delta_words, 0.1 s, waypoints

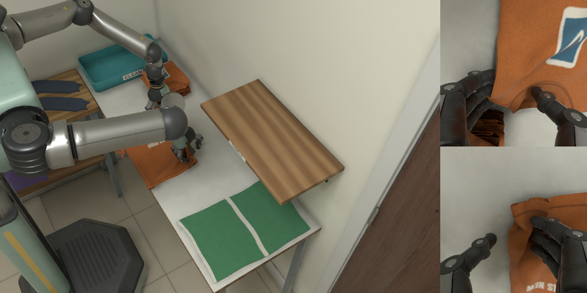R -106 1336 1043, 21 97 13, -83 24 -51, 48, tips 0 -34 145, 23 32 147, 0 32 146, -23 32 146. L -241 1342 1265, 0 100 0, -85 1 -53, 51, tips 0 34 145, 23 -32 147, 0 -35 146, -23 -36 146. Base. Camera 2130, 1 78 62, 100 -1 0

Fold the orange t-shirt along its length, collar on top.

R right 1 away 1 tipright 1 open 1t500498500i500500500m500500500r500500500 L right 2 up 1 away 1 close 2t500497500i500502499m500500500 B501500500
